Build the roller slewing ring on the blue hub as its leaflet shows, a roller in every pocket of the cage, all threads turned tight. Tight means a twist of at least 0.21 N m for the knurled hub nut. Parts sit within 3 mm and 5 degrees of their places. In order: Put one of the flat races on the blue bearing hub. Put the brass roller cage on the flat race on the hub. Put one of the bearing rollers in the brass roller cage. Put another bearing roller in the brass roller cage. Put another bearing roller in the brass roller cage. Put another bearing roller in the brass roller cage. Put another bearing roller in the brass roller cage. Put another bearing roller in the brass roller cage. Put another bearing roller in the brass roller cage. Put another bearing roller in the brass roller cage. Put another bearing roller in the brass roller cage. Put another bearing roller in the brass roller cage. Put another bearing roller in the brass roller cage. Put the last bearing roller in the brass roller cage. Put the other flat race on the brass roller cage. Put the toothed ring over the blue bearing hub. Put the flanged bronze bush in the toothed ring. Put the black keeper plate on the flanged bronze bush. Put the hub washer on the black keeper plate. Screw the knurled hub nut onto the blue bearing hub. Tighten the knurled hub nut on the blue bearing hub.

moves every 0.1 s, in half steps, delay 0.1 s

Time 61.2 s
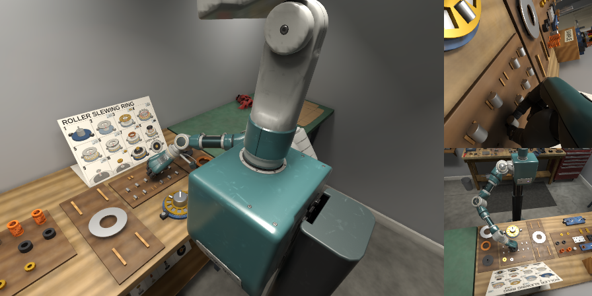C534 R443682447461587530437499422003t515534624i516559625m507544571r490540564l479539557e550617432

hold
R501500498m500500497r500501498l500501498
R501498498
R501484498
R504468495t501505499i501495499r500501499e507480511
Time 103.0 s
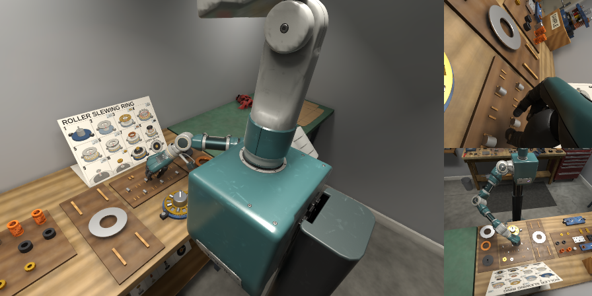C534 R444675436472593524425494435010t515529625i515564626m506544574r490540566l479539559e553621429

R461506511520472509500
R470514507515480507500
R484522503509488505500
R494516498
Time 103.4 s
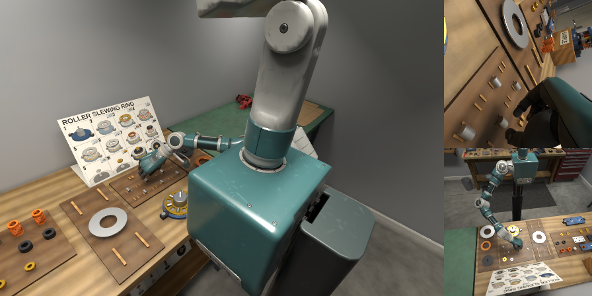C534 R437677439463588530437499423010t515529625i515564626m506544574r490540566l479539559e547623428

hold
R501498498
hold
R501500498
hold
R501508496t500506500i500494500
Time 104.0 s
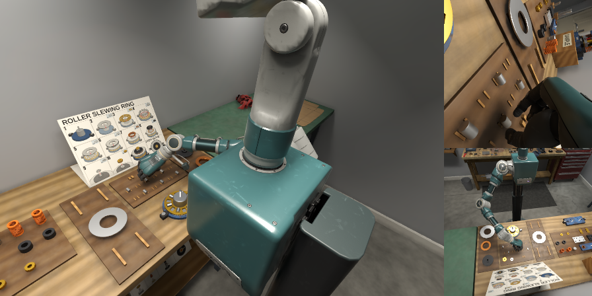C534 R436679439461587530438499422010t515529625i515564626m506544574r490540566l479539559e547623428

R501520496
R501524496t500506500i501494500
R499514497500502500500t501504499i501495499
Rt501507498i501493498m500500497r500500497l500500498e495496503
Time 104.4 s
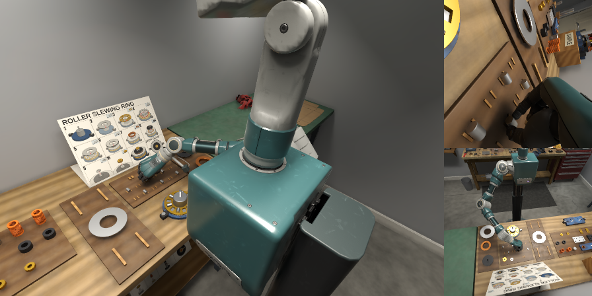C534 R436682439461587530438499422003t515534625i516559626m506544574r490540566l479539559e546625427

R501504498t501506498i501494498
Rt501507498i501493498m500500497l500500497
Rm500500497r500500497
Rt501507498m500500497l500500498
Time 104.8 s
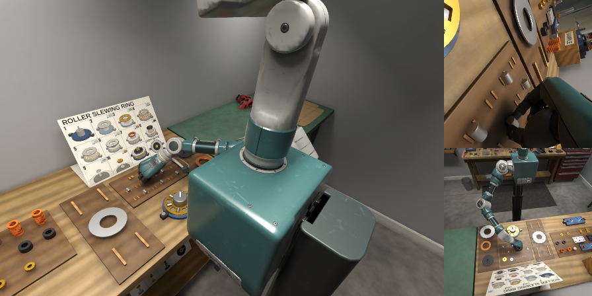C534 R436682439461587530437499422002t515534624i516559626m506544571r490540563l479540557e546624427

Rm500500497r500501498l500501498
R501502496
hold
R501492496m500500498r499501498l500500499
R501478496
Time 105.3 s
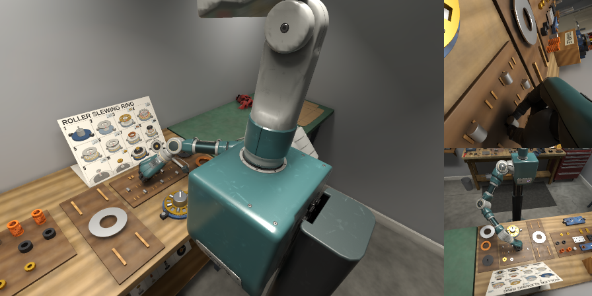C534 R436682439462587530437499422002t515534624i516559626m507544568r490541560l479541554e546624427

R509460490
R524446478499504497500
R544446462497510495500
R564458445494516494500
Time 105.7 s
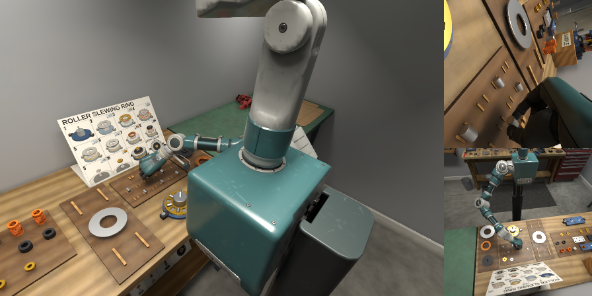C534 R439674436463588530436499424002t515534624i516559626m507544566r490542559l478540554e552620430

R578470433492518493500
R581472430492518493500
R581472430494518494500
R581474431494520494500
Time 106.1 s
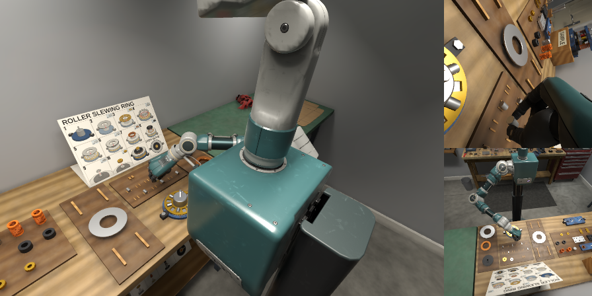C534 R456667423471591530426499432002t515534624i516559626m507544566r490542559l478540554e569616430

R581474430492520493500
R581474430492520493500
R578478433492518493500
R573484435492518493500
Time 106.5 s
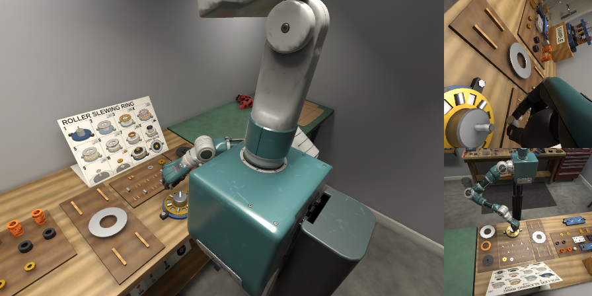C534 R473662409479593529417499444002t515534624i516559626m507544566r490542559l478540554e583611428

R559510447494514494500
R536550467497508497500
R515572486
R504570495
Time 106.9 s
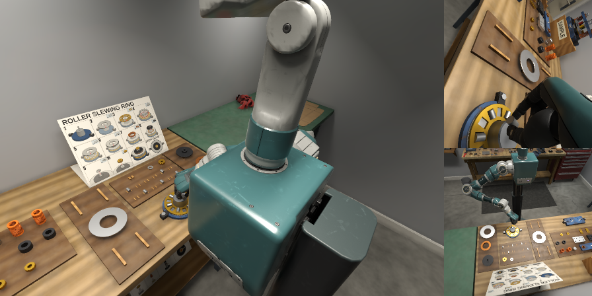C534 R483667400484595527413499451002t515534624i516559626m507544566r490542559l478540554e589611425

R501548498
R501522498
R501506496
hold
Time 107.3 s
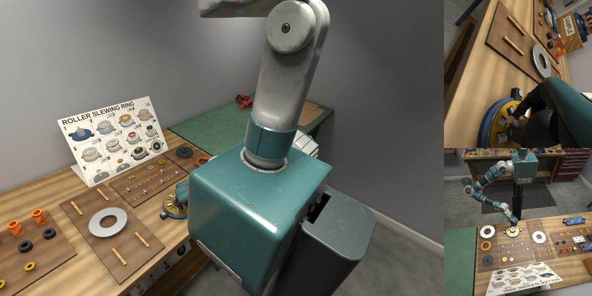C534 R484676400484595527413499451002t515534624i516559626m507544566r490542559l478540554e589614423

hold
R499506496502504501500
R500512494502506501500
R502512492502504501500
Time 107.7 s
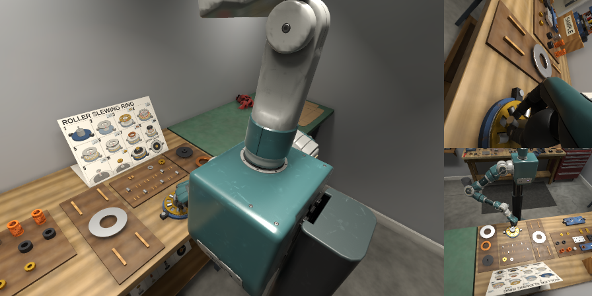C534 R483677400484595528412499452002t515534624i516559626m507544566r490542559l478540554e589615422

R501508496
R497504501
R497500503502500501500t502507499i501493498
R498500499509500505500
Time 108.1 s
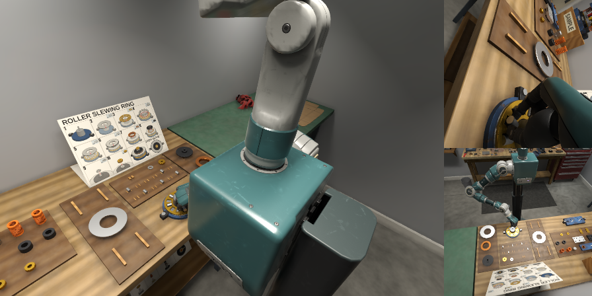C534 R483679400484595528412499453002t515534624i516559626m507544566r490542559l478540554e589616422

R501502496516500509500
R502504492520500511500
R502504492520500511500t501505498i501495498m500500501r500500501
R502504494513500506500t501504499i501496499m500500502r500500502l501500501
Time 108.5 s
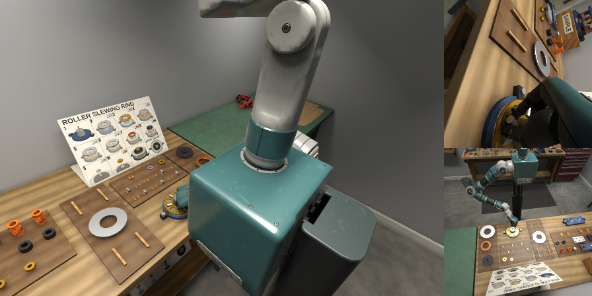C534 R483679400479590538412499453002t515534625i516558626m507544566r490542559l478540554e591619418

Rm500500503l501500502
Rt501505499i500495499r500499502l501499502
Rt501507498i501493498m500500501r500500501l500500501
R501502498500500500500t501505499i501495499m500500499
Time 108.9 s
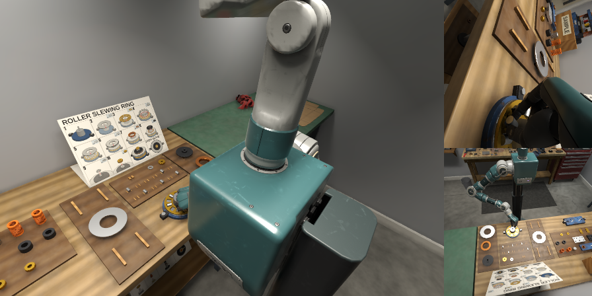C534 R484679400477588542412499453003t515534625i516559626m507544569r490541561l479540555e592620417

Rt500502500i500498500m500500499r500500499
Rt500499500i500501500r500500499
Rt500498500i500502500
Rt500498500i500502500
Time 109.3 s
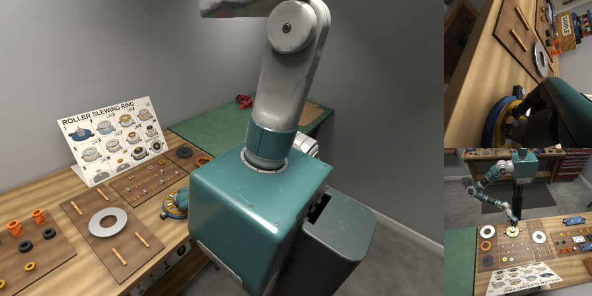C534 R484679400477588542412499453003t515533625i516559626m507544568r490541561l478540555e592620417

Rt500497500i500503500
Rt500494500i499506500m500500501r500500501
Ri499507499m500500502r500500502l500500502
Rt500493500l501499503
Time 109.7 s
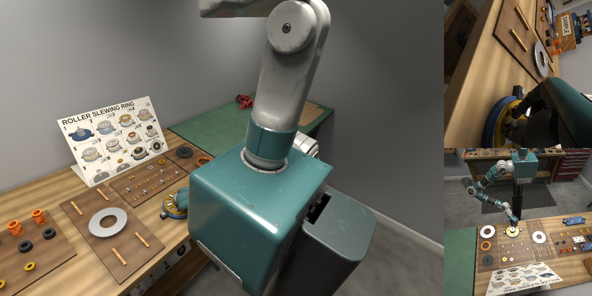C534 R484679400477588542412499453005t515532624i516561625m507544569r490541561l478540555e592620417

Ri499507500m500500502r500500502
R498498499t500493500m500500502r500500502l501499502
R499482497i499506501r500500502
R502462494t500494501m499500502r500500502l500500501
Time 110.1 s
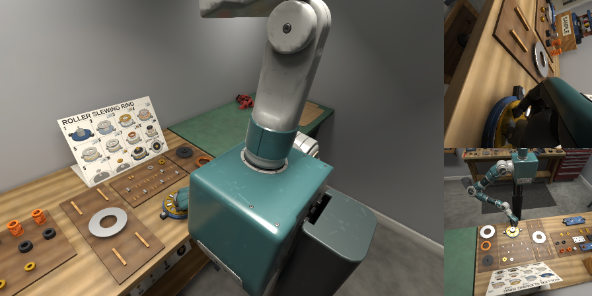C534 R484678400477588541412499453009t515530624i515564624m507544571r490541564l479539559e592619417

R502432492t500498501i500502501
R502412492t500502500i500498500m500500502r500499501
R492418504497496497500t500504500i500496500r500499501
R481440519490492491500
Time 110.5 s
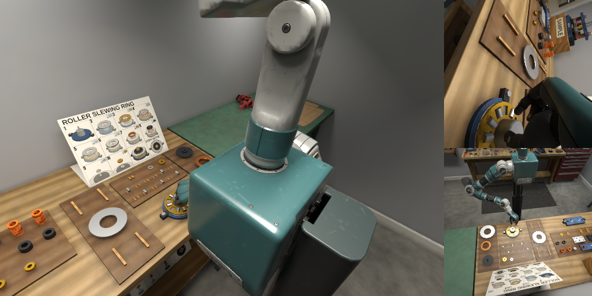C534 R484664399477588541412499453014t515526624i515567625m506544573r490541566l479539559e591613422

R466480541482488484500m500500501
R453512561477486480500
R444526570473484479500
R444528570473482479500
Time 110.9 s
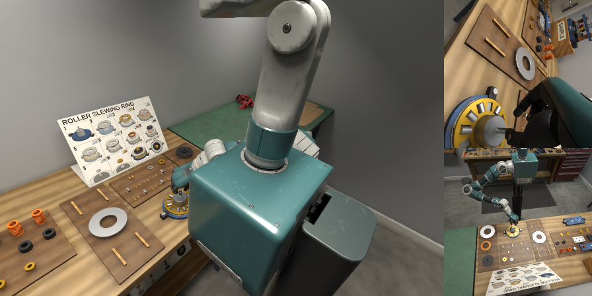C534 R477662409485595528417503445011t515529624i515564625m507544574r490540566l479539559e581610429

R444528568471480478500
R444530568471480478500
R444530568473482479500
R445530566475482479500
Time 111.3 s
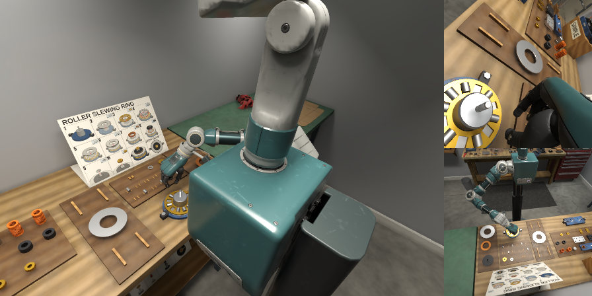C534 R466668423498600507426503433011t515529624i515564625m507544574r490540566l479539559e561615432

R448528563477484480500
R452526558479486481500
R464528547482488484500
R475534532489492490500
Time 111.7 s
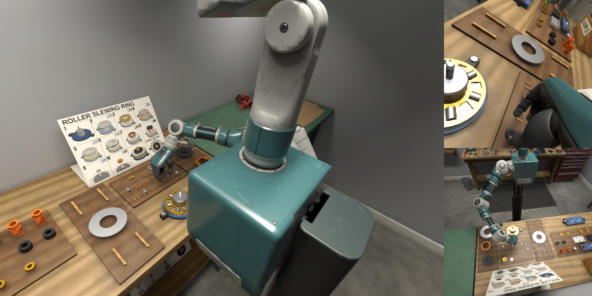C534 R455674436512599490434500425011t515529624i515564625m507544574r490540566l479539559e535616431

R488530517496496494500
R498514506499498497500
hold
hold
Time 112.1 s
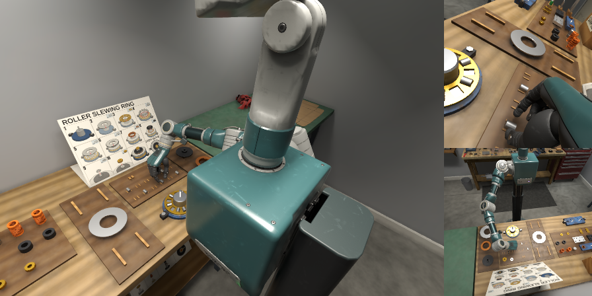C534 R453678439516598486437499422011t515529624i515564625m507544574r490540566l479539559e528616429

hold
R501514498t500505500i501495500
R501526498
R501522496t500505500
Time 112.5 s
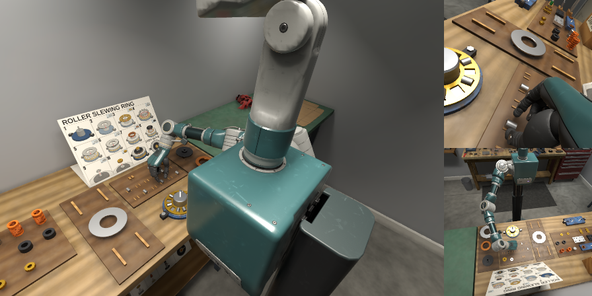C534 R453680439516598486437499422007t515531624i516562625m507544574r490540566l479539559e527617428

R499510496t500501500i500499500
Rt500504499i500495499m500500498r500500499l500500499
R501502496t500505498m500500497r500500497l501500497
Rt500506498i501494498
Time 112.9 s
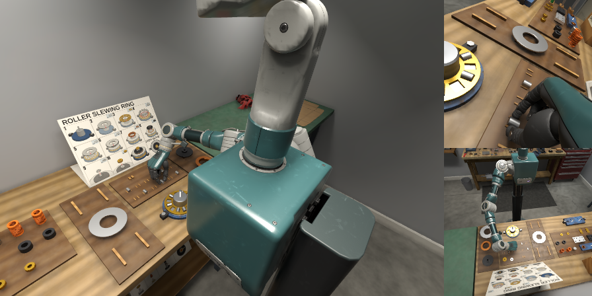C534 R453682439516598486437499422004t515533624i516559625m507544573r490540566l478539559e527617428

Rm500500497r500500497
Rm500500497r500500497l500500498
Rm500500497
R501500496m500500497r500501498l500501498
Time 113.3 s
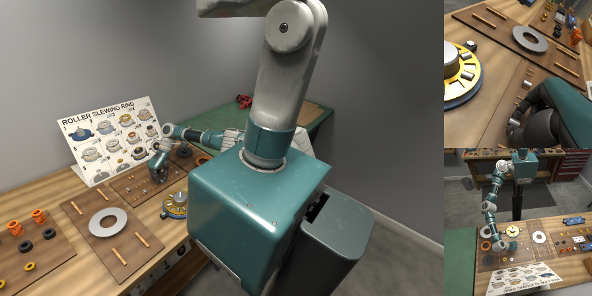C534 R453682439516598486437499422003t516534624i516559625m507544570r490540562l479539556e527617428

R501496496
R501484496
R504470495502502501500m500500499r500501498l500501499
R521468480505510504500
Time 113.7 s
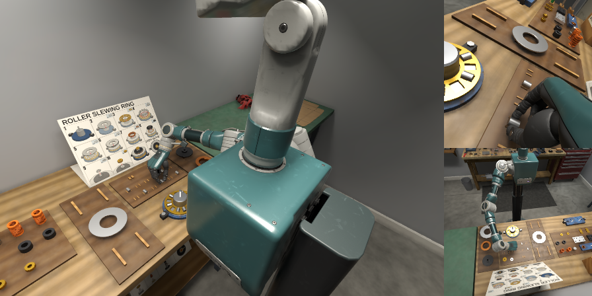C534 R453681439516598486437499423003t515534624i516559625m507544567r490541560l479540554e529617429

R542476461508522507500t500504499i500496499r500501499
R558484445512530508500r500500501l500499501e634508514
R561484440513532511500m500500501e634496509
R561488435513532513500
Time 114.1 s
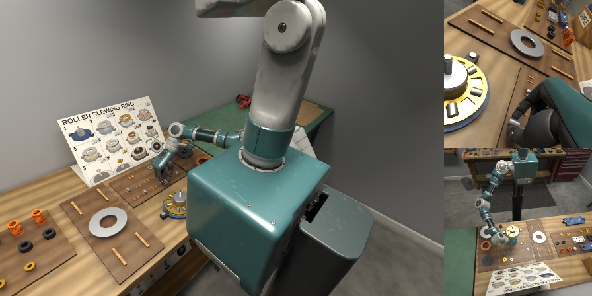C534 R462676432510599492425502434003t515534624i516559625m507544567r490541559l478540554e554618431

R556490438511532512500
R543498451508526509500
R527506467504516506500t501505499i501495499
R512508483m500500499
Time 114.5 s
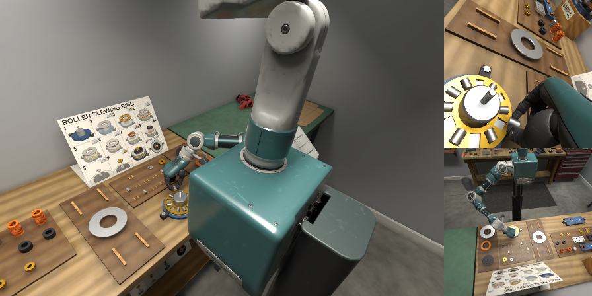C534 R472675421501600498413500451003t515534624i516559625m507544568r490541560l478540555e572615430

R502504492500502500500t501504499i501496499
Rt500504499
R501498496m500500501
R501500496
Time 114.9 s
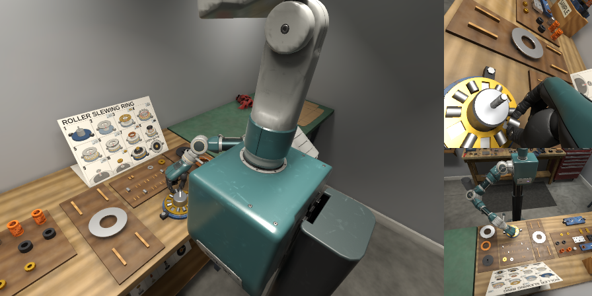C534 R472676420500600498412499452003t515534624i516559625m507544567r490541560l478540555e573615430

R500506500499502502500
R497514501501504503500
R498514499
R501510496500502500500
